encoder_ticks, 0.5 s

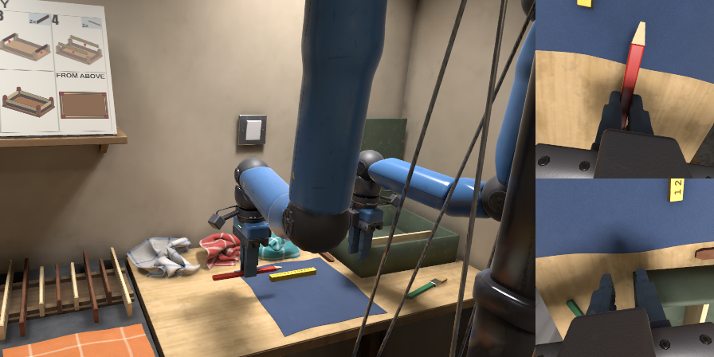R joints -15 -4 99 0 -95 -77, 401 -126 86, 1 0 -100, 100 4 1, 27. L joints -8 -2 96 0 -94 -85, 423 169 78, 0 0 -100, -100 4 0, 12. Torso joints 816. Base. Camera -424 577 549, 85 -45 -26, -45 -89 5
1873,2004,3180,2051,965,1172,27,1959,2029,3137,2048,977,1086,12,816,0,0,2048

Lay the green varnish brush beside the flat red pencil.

2046,1885,3270,2050,989,918,27,1809,2107,3027,2050,1010,1236,0,816,0,0,2048
